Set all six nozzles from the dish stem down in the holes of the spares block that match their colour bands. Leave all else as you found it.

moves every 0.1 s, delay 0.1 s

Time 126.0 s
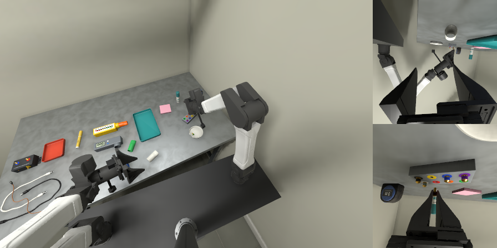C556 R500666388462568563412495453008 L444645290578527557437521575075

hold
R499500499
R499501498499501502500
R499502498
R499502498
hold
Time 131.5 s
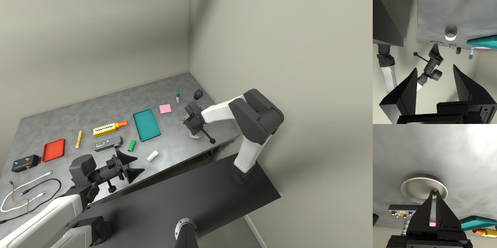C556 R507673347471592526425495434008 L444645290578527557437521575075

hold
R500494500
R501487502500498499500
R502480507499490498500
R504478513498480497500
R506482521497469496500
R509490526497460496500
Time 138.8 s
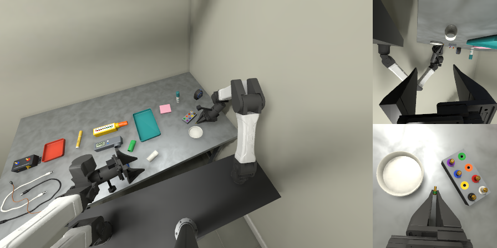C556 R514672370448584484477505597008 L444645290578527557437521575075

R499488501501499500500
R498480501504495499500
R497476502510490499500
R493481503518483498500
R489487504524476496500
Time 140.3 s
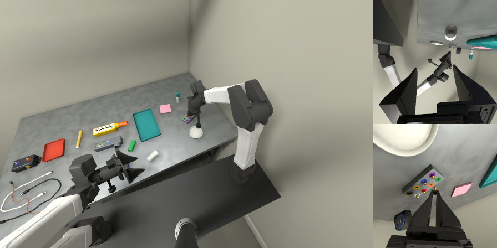C556 R497660376459581541409466476008 L444645290578527557437521575075

R485499507531477489500
R488503506526481491500
R492508505519487493500
R494511504513492495500
R497512502
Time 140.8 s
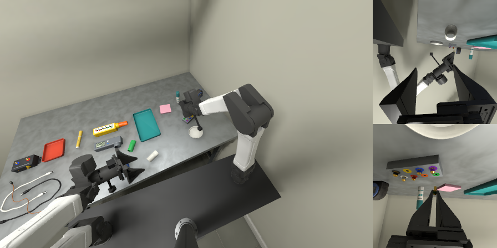C556 R491662378455568558417493444008 L444645290578527557437521575075

R500511501
R501507500501500499500
hold
hold
hold
R501503500500501500500
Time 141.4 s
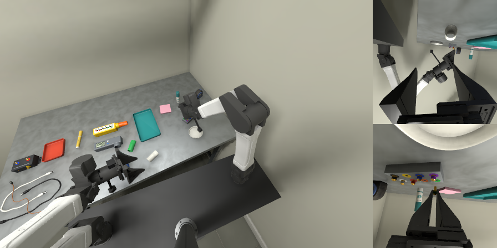C556 R491665378456568559418495444008 L444645290578527557437521575075

R501505498499502501500
R501506498
R501505498
hold
hold
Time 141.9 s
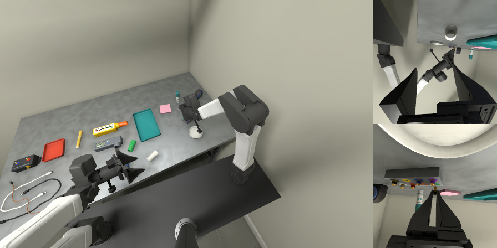C556 R492667377456568558417494445008 L444645290578527557437521575075

hold
R501503500
R501505499499501501500
R501506498500501501500
R501506498501501502500
R502507498502501502500
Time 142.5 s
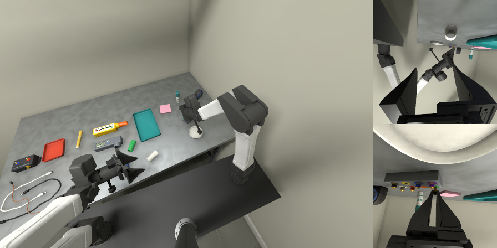C556 R492668376456568559417493445008 L444645290578527557437521575075

R501507497502500501500
hold
hold
hold
R503506496498500499508
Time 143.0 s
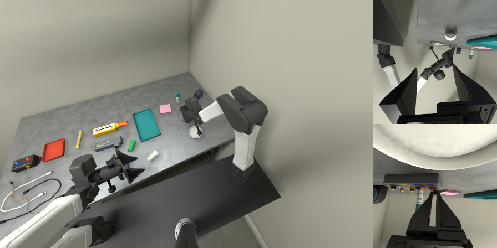C556 R492669376454564561417493445008 L444645290578527557437521575075

hold
R503506496
hold
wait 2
R501498498
R502491498499500499500
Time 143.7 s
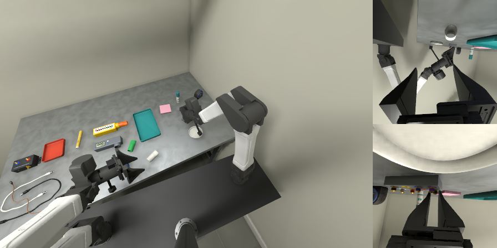C556 R492669376454565561417493445016 L444645290578527557437521575075

R507479490498500499500
R513467481497499498534
R520462470496498496500
R524462463494498494500
R526463461493498494500
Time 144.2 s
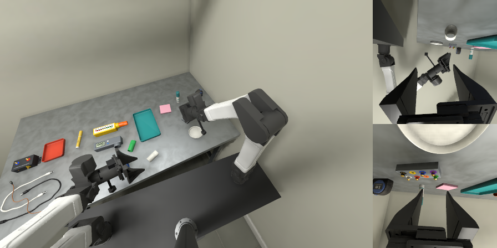C556 R498655367456569557417494444050 L444645290578527557437521575075

R525466463494499494500
R519475470495499495500
R513484480496499497500
R507492490
hold
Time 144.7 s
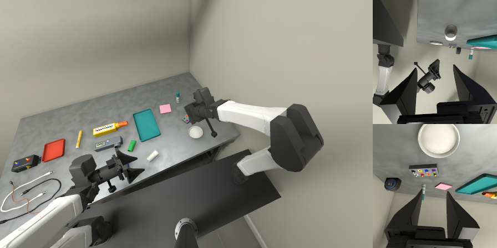C556 R506644355460576551418495444050 L444645290578527557437521575075

hold
hold
hold
hold
hold
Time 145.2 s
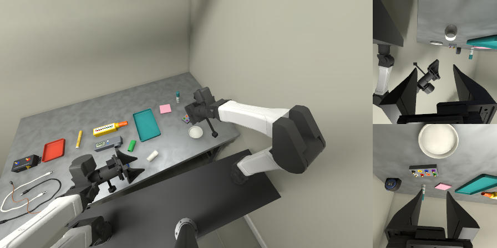C556 R507644355460576551418495444050 L444645290578527557437521575075

hold
hold
hold
hold
hold
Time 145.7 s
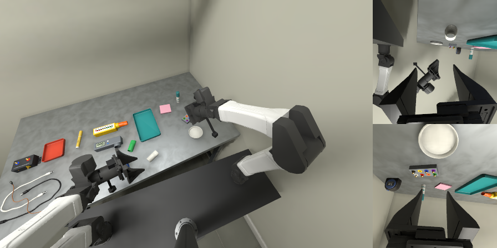C556 R507644355460576551418495444050 L444645290578527557437521575075

done
